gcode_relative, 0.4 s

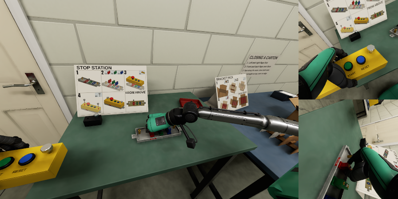R 454 -184 908, 50 -4 -86, 14 99 3, 0, tips 13 36 123, 16 58 125, 7 45 63, -10 43 56, -22 42 51. L 381 233 1012, -5 -30 -95, -99 16 0, 68, tips 15 -5 125, 21 -88 125, 4 -88 126, -13 -87 122, -28 -89 108. Base. Camera 149 -33 1300, 78 -33 -53, -36 -93 5

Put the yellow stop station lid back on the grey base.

T1 G91 G1 X0.6 Y0.5 Z14.0 A0.0 B0.0 C0.0 S0.0
T2 G91 G1 X0.0 Y0.0 Z0.0 A0.0 B0.0 C0.0 S53.3
